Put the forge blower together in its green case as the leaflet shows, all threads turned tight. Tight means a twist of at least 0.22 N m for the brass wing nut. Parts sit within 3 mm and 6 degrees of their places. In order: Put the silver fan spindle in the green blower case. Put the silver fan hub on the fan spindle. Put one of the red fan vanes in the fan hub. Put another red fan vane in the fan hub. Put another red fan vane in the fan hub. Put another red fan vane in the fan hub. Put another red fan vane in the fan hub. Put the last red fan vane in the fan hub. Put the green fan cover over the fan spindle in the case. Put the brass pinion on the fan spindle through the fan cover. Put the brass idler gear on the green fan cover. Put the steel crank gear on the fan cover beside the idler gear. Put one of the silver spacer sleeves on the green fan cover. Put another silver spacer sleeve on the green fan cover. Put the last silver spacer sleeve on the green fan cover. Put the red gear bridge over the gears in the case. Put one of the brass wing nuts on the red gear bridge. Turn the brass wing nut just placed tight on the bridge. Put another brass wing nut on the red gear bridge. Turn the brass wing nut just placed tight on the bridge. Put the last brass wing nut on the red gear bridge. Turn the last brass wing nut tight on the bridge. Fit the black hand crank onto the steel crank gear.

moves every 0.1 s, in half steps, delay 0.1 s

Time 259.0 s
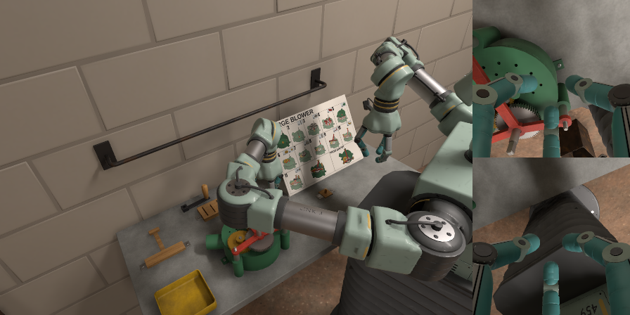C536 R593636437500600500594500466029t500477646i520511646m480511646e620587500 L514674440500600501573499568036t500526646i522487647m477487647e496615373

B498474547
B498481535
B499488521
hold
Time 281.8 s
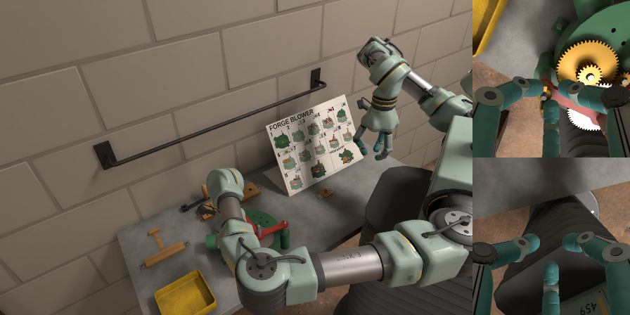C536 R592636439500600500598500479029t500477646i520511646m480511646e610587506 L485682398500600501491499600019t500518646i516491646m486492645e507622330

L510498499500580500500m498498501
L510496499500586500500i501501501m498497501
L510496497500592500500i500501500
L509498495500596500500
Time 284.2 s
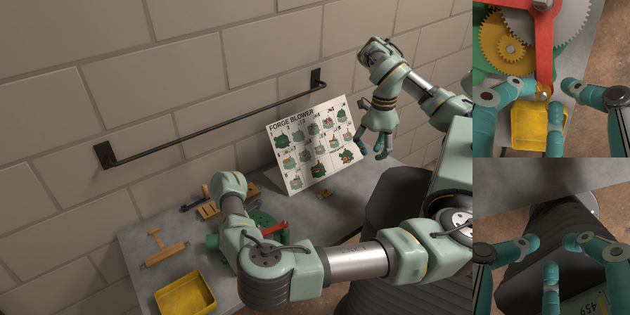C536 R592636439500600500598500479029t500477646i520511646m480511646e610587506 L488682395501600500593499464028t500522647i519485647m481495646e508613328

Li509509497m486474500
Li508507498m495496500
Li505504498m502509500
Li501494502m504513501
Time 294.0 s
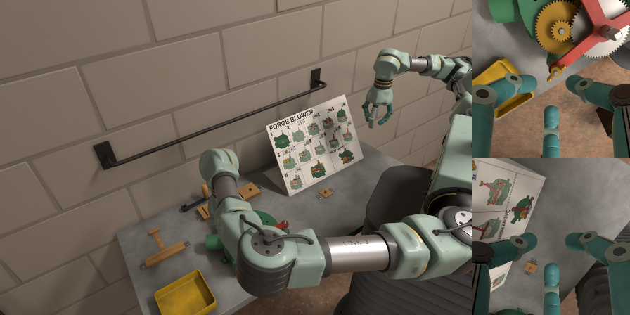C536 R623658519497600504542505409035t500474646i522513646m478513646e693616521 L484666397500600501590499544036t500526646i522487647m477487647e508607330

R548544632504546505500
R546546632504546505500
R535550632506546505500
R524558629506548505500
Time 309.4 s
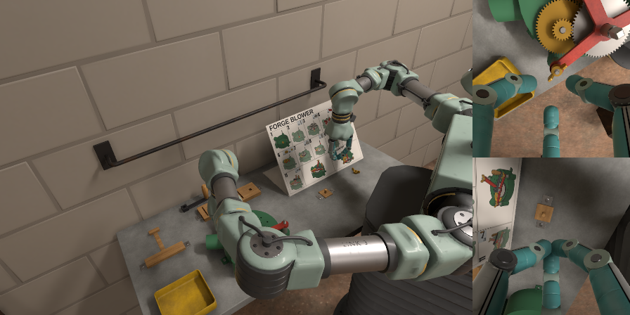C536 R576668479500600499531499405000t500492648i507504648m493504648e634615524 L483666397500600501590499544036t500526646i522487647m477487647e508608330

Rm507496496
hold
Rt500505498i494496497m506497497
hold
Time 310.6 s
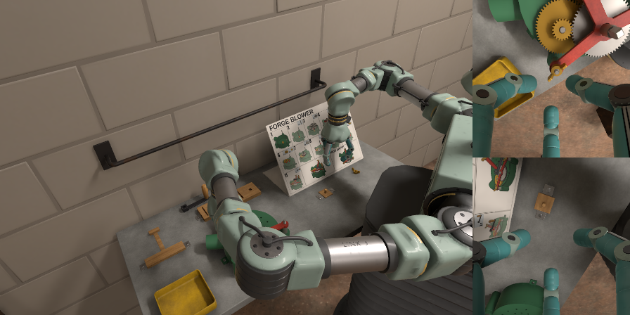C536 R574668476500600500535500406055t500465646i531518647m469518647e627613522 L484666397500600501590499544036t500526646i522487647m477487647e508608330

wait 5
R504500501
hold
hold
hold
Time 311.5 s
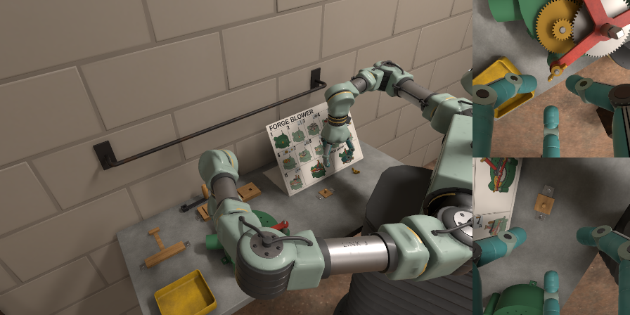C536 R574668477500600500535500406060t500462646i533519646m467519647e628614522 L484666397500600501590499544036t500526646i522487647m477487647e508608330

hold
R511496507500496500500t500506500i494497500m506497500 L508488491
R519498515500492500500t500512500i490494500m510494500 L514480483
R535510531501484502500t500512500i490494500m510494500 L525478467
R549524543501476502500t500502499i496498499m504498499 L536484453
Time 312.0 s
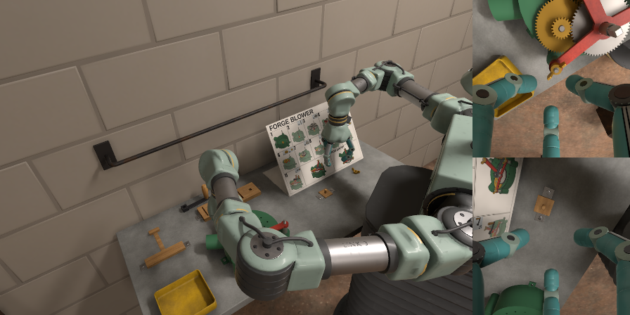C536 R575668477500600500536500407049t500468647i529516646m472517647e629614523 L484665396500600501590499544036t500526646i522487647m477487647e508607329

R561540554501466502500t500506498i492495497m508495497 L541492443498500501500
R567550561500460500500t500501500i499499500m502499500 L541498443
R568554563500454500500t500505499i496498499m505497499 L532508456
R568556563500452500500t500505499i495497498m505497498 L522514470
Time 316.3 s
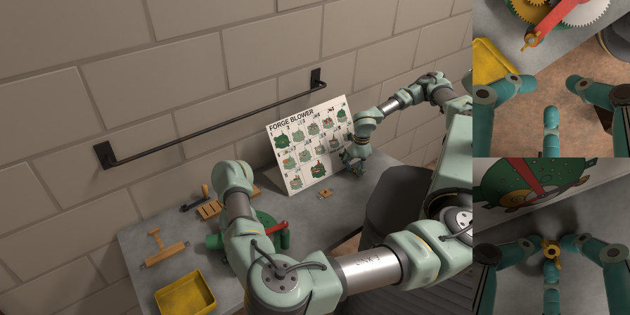C536 R610712509500600500594500466021t500482647i517510646m484510646e675630526 L492666384500600500590500544036t500526646i522487647m477487647e511608316

Rt500505500i496498500m504497500
Rt500500499i501500500m504497500
Rt500499500i501500500m505498500
Rt500504498i496497498m503498498
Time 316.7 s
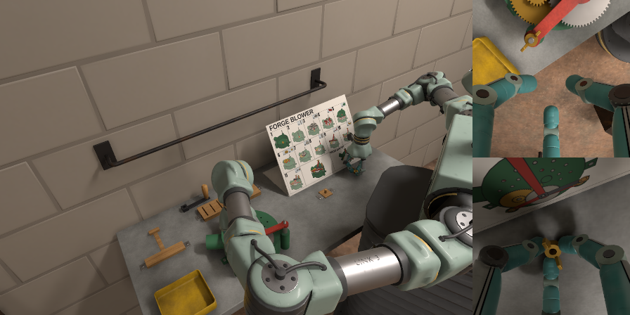C536 R610712509500600500594500466015t500485647i515509647m487507647e675630526 L492666384500600500590500544036t500526646i522487647m477487647e511608316

Rt500508497i490495496m506497496
Rt500509497m507497496
R501494497i491495496
R501488497m507496496
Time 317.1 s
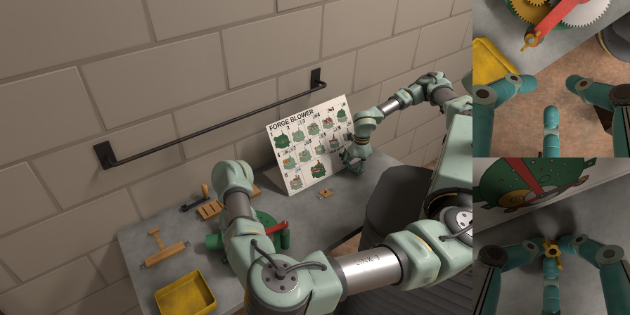C536 R610712509500600500594500466013t500487646i514509646m488507646e675630526 L492666384500600500590500544036t500526646i522487647m477487647e511608316

R501480497i491494496
R500474500t500506497e496486501
R500472500
R502474499
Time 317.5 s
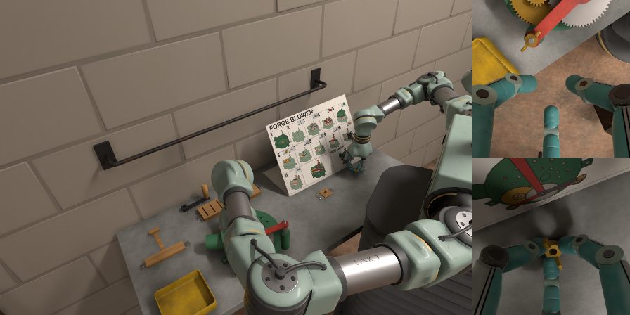C536 R610710509500600500594500466013t500487647i514509647m488507646e675629526 L492666384500600500590500544036t500526646i522487647m477487647e511608316

R502480499
hold
hold
hold
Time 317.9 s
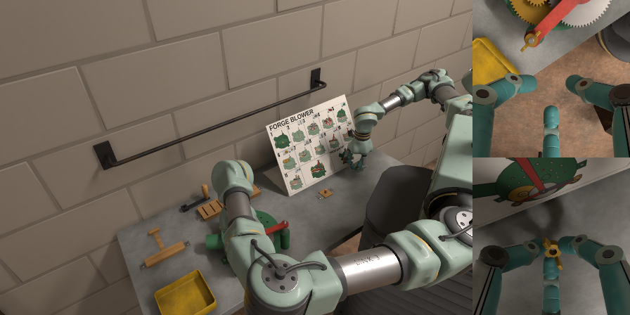C536 R610707509500600500594500466013t500487647i514509647m488507646e676627526 L492666384500600500590500544036t500526646i522487647m477487647e511608316

hold
R496474493
R489450485
R470430465
R452424448502498499500
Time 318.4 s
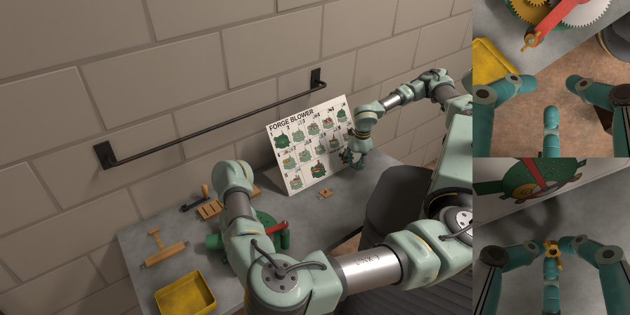C536 R610704509500600500594500466013t500487647i514509647m488507646e675626526 L492666384500600500590500544036t500526646i522487647m477487647e511608316

R433430427502496499500
R420440412
R413452402500496500500e361482504
R407460397500496500500
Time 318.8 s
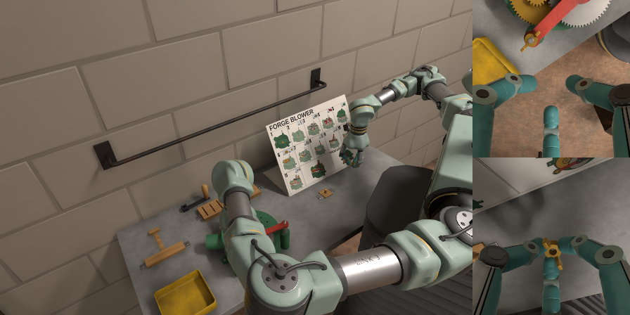C536 R600694499500600501595500468013t500487647i514509647m488507646e664623527 L492666384500600500590500544036t500526646i522487647m477487647e512608316

R406466395500496500500
R406470395500496500500
R406474395502496499500
R404474394
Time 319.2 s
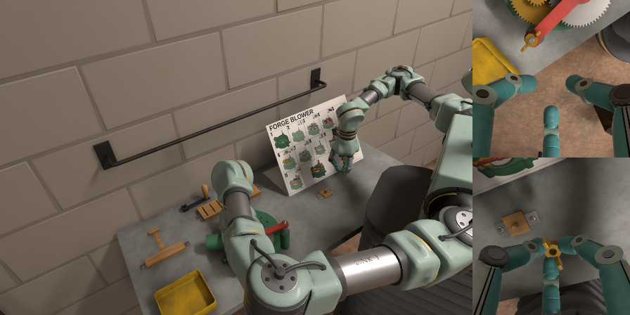C536 R585688484500600501595500470013t500487647i514509647m488507646e640621526 L492666384500600500590500544036t500526646i522487647m477487647e511608316

R406474393501494502500
R404474394501494502500
R406474395
R406476395500496500500
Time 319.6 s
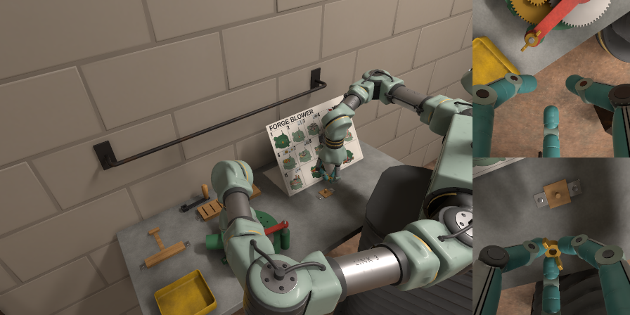C536 R570685467500600502596500472013t500487647i514509647m488507646e617620518 L492666384500600500590500544036t500526646i522487647m477487647e511608316

R406476395500496500500
R406476395500494500500
R406474395
R406474395501496502500
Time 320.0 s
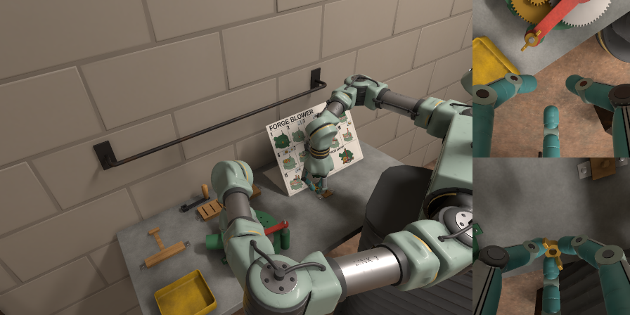C536 R555681451501600502597500475013t500487647i514509647m488507646e597618505 L492666384500600500590500544036t500526646i522487647m477487647e512608316

R406474395501496502500
R407476397501496502500i491493495m507497497
R411478402501496502500
R419482410
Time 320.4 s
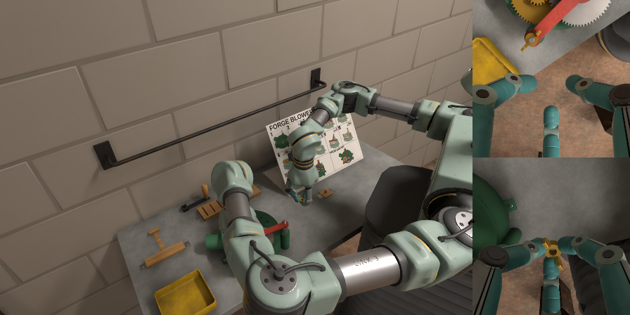C536 R539678435501600503597500477013t500487647i514508647m488507646e582615488 L492666384500600500590500544036t500526646i522487647m477487647e512608316

R432488423501498502500
R447496439501498502500
R464504459i492495496m505497498
R480510477t500505498i493496496m504498498
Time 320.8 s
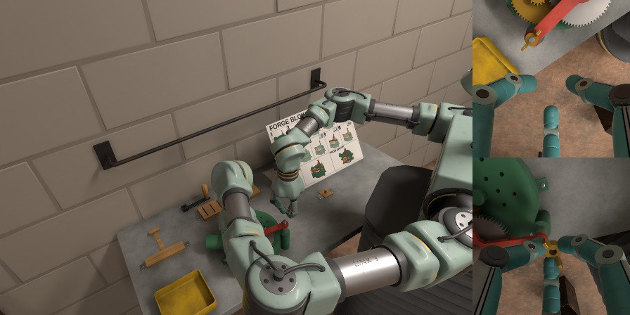C536 R527676422501600504598500478013t500487647i514508647m488507646e574613472 L492666384500600500590500544036t500526646i522487647m477487647e512608316

R493510490
Ri493495496
hold
hold
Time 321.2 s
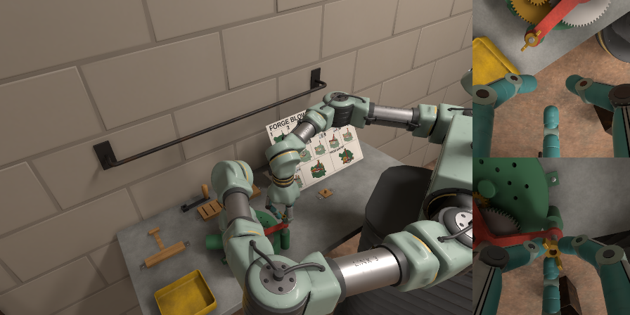C536 R524678419500600504598500479014t500487647i514509646m487507646e572614468 L492666384500600500590500544036t500526646i522487647m477487647e511608316

hold
hold
hold
R505498503
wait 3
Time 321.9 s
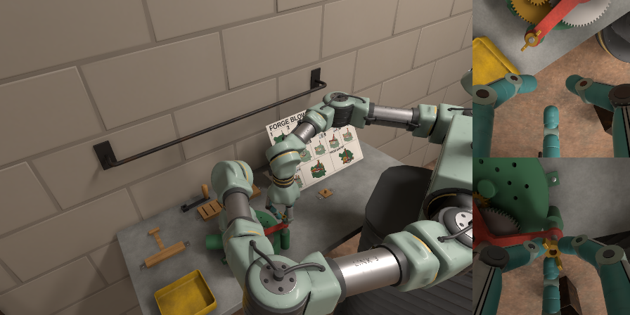C536 R524678419500600504598501479014t500487647i514509646m487507646e572614468 L492666384500600500590500544036t500526646i522487647m477487647e511608316

R504496501
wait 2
R503498501499500503500
R503502503495500504500
R503506503
R503508503
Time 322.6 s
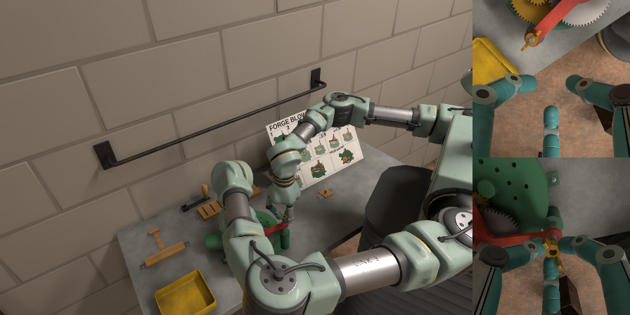C536 R524678419499600503598501479014t500487647i514509646m487507646e573614469 L492666384500600500590500544036t500526646i522487647m477487647e511608316

R504508501
R504510499
R504510499
R503508501
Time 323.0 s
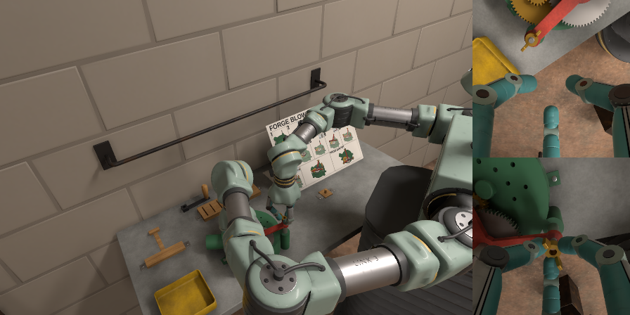C536 R524680419499600501598502479014t500487647i514509646m487507646e573616470 L492666384500600500590500544036t500526646i522487647m477487647e511608316

R503504501
hold
hold
hold
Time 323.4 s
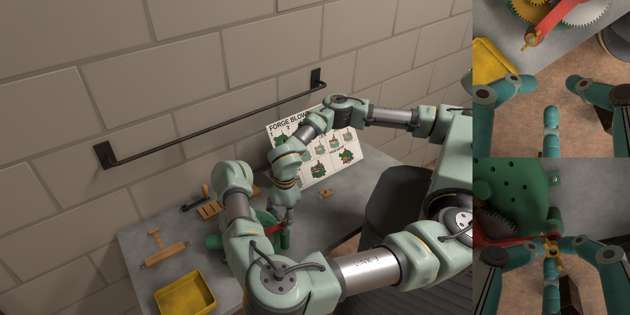C536 R524681419499600501598502479013t500487647i514509646m487507646e573617470 L492666384500600500590500544036t500526646i522487647m477487647e511608316

R502504499499500503500
R502510499497500503500
hold
hold
R502500499i492495496m506497498
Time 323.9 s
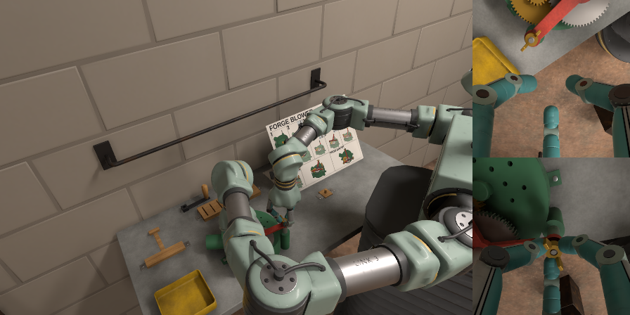C536 R524682419498600500598502479013t500487647i514509646m488508646e573618471 L492666384500600500590500544036t500526646i522487647m477487647e511608316

Ri491494496m507496497
Rt501506497i491494495
Rt501506497m507496496
Rt500504498i493495497m505497498
Rt500501499i498498499m502499499
R502500499t500499500i501500500m499500500
Rt500498500i502501500m498501500
Rt500497500i503501500m497502500
Rt500495500i503502500m496502500
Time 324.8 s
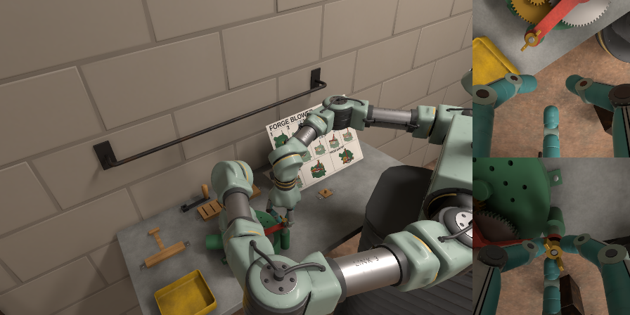C536 R524682419497600500598502479017t500486646i517510647m486508646e573619471 L492666384500600500590500544036t500526646i522487647m477487647e512608316

Rt500487500i510506500m490506500
Rt500486500i510506500m489506500
Ri506503500
hold
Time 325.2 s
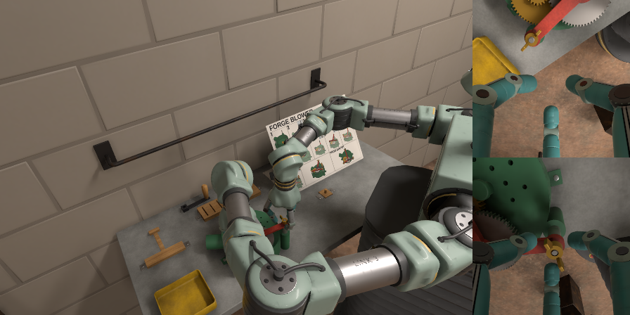C536 R524683419497600500598503479040t500472646i525515647m477514646e573619471 L492666384500600500590500544036t500526646i522487647m477487647e511608316

hold
Rm499500500
R506498500
R518494492499500498500
R532490488501500496500
R535490504
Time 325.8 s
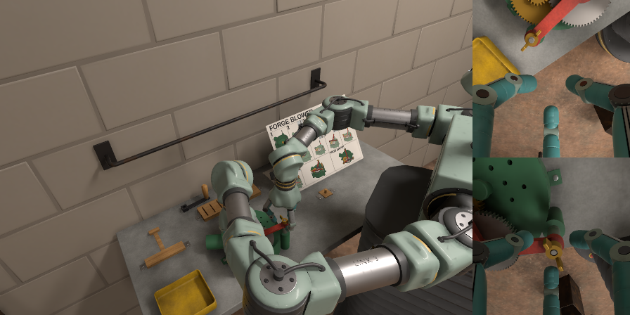C536 R525683419498600500598502479044t500470646i526515647m474515646e573619471 L492666384500600500590500544036t500526646i522487647m477487647e511608316

R533492525
R538496534
R547498529
R555498508
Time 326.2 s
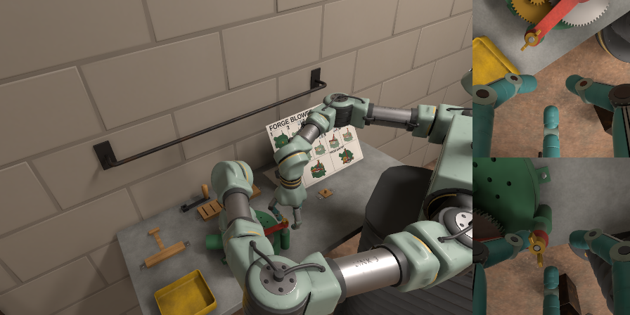C536 R530682420499600500598501479045t500469647i526515647m474515646e575618475 L492666384500600500590500544036t500526646i522487647m477487647e512608316

R557498486
R541498462
R521498447t500504499
R493498445t500505499
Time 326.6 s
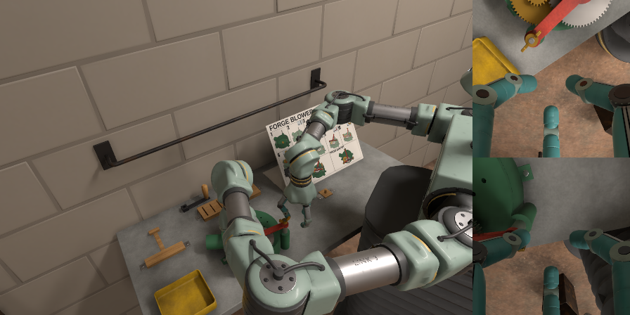C536 R537682420499600500598501478047t500466647i526515647m474515646e577618478 L492666384500600500590500544036t500526646i522487647m477487647e511608316

R471498455
R454498475t500502500
R448498500e490510474
R454498527t500498501e499510496
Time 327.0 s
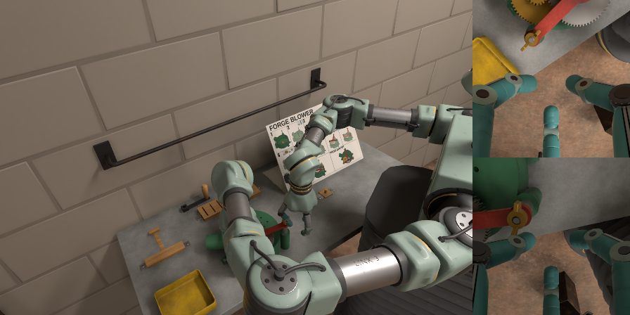C536 R534682413500600500598500478042t500473646i526515647m474515646e573618471 L492666384500600500590500544036t500526646i522487647m477487647e512608316

R470498545t500496501e507508517
R494500554t500495501e515502535
R519500555t500494501
R542498541
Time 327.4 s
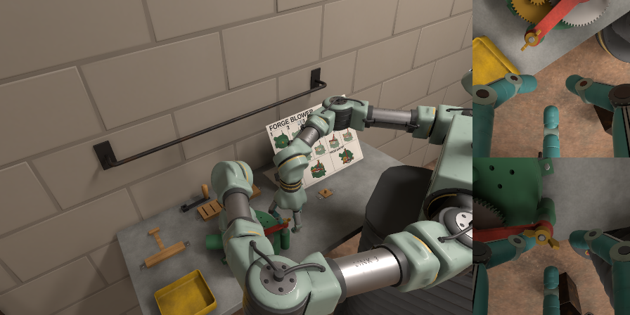C536 R528682417500600500598500479043t500472646i526515647m474515646e574619472 L492666384500600500590500544036t500526646i522487647m477487647e511608316

R557498522t500498501
R558498492
R549498468t500503500
R526498450t500505499
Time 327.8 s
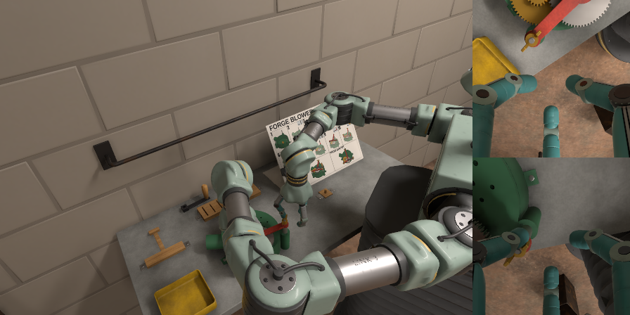C536 R535682422499600500598501479048t500464648i526515647m474515646e577619479 L492666384500600500590500544036t500526646i522487647m477487647e511608316

R504498444t500506498
R478498450t500506498
R458498467
R448498493
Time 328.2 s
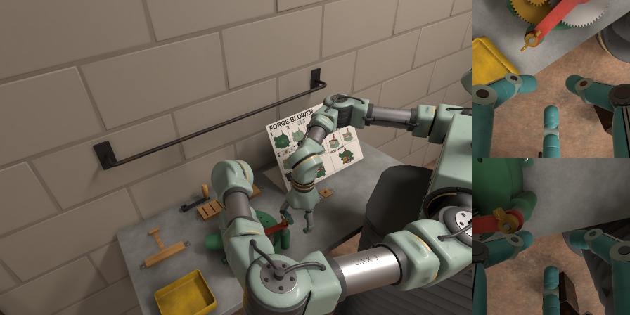C536 R537682415500600500598501478044t500471646i526515647m474515646e574619474 L492666384500600500590500544036t500526646i522487647m477487647e511608316

R451498517t500498501
R466500540t500496501
R486500555
R513500555t500495501
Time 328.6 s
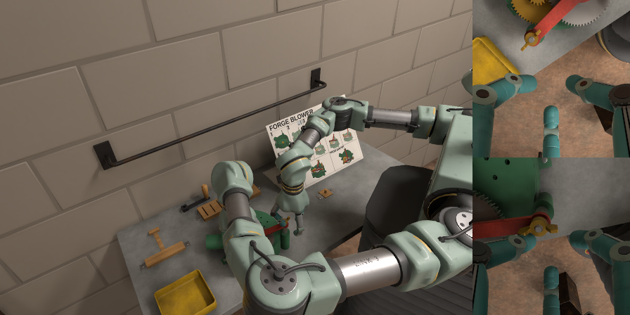C536 R529682415500600500598500479042t500473646i526515647m474515646e573619470 L492666384500600500590500544036t500526646i522487647m477487647e511608316

R535498546t500496501
R552498526
R559498502
R551498476
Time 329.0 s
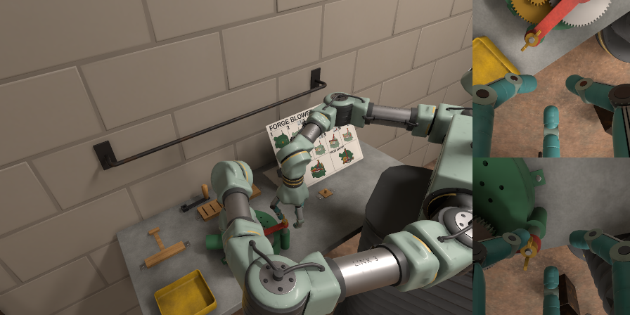C536 R532682422499600500598501479047t500466647i526515647m474515646e576619477 L492666384500600500590500544036t500526646i522487647m477487647e511608316

R536498455t500504500
R510498446t500506499
R487498445t500507499
R465498461
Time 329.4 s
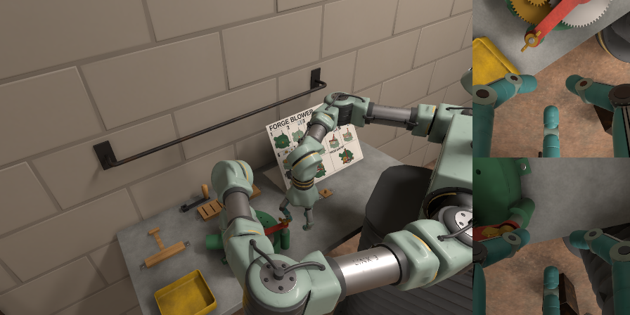C536 R538682418499600501598501478047t500467647i526515647m474515646e576619476 L492666384500600500590500544036t500526646i522487647m477487647e511608316

R450498482
R449498510
R458498534t500497500
R480498550t500496501
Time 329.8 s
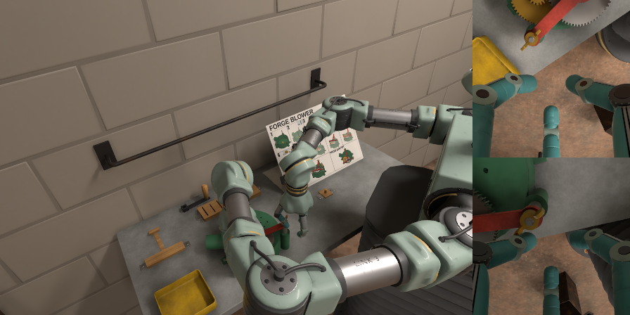C536 R531682413500600500598500479042t500474646i526515647m474515646e573619470 L492666384500600500590500544036t500526646i522487647m477487647e511608316

R503498558t500495501
R530500549t500496501
R549500535e521514546
R559500507t500499500e513516529
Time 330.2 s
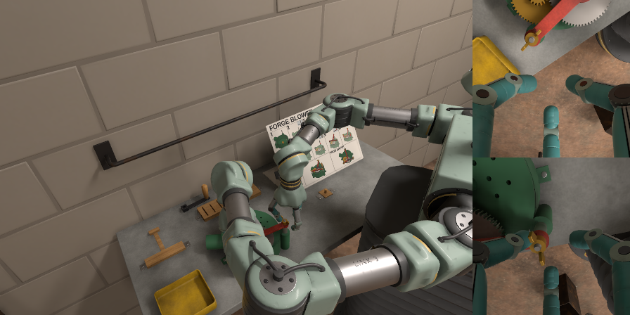C536 R529682420499600500598501479045t500468647i526515647m474515646e575618475 L492666384500600500590500544036t500526646i522487647m477487647e511608316

R555498483t500502500e506512511
R540498460t500503499
R519498448t500505499
R493496445t500506498
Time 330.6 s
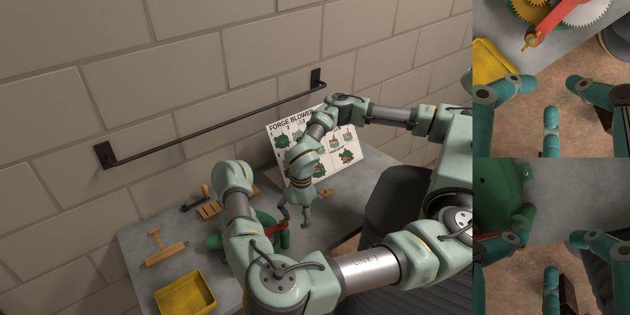C536 R537683420499600500598501478048t500465648i526515647m474515646e576620478 L492666384500600500590500544036t500526646i522487647m477487647e511608316

R469496455t500505499
R453498477
R448498502
R458500528t500498501
